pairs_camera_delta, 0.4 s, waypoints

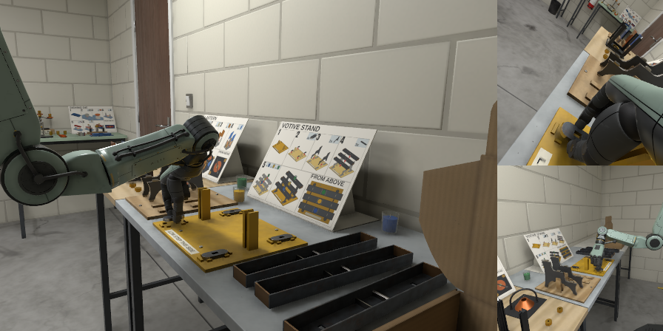R -201 132 970, -3 98 20, -53 -19 83, 8, tips 19 37 148, 21 75 150, 9 54 77, -13 51 68. Base. Camera 329, 1 -98 -18

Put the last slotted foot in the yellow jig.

position x=+0 y=+9 z=+2 grip=-8 thumb thumb_x=+1 thumb_y=+18 thumb_z=-5 index index_x=+2 index_y=-17 index_z=-5 middle middle_x=+0 middle_y=+0 middle_z=+0 ring ring_x=+0 ring_y=+0 ring_z=+0 | base forward=+0 left=+0 turn_left=+0.0
